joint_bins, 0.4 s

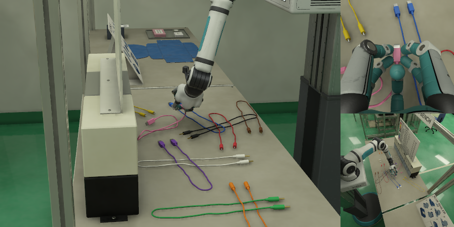R joints -36 86 72 -49 62 -58, 527 131 58, 9 -75 -65, -65 45 -61, 23, tips 0 -24 146, 23 -7 146, 10 9 145, 13 -17 93, -12 -7 145. Torso joints 970. Base. Camera 821 1954 716, -12 -93 -35, -99 13 0

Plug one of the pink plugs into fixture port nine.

127 115 142 124 126 128 13 128 128 128 128 128 128 128 128 128 128 128 128 128 128 128 128 128 128 128
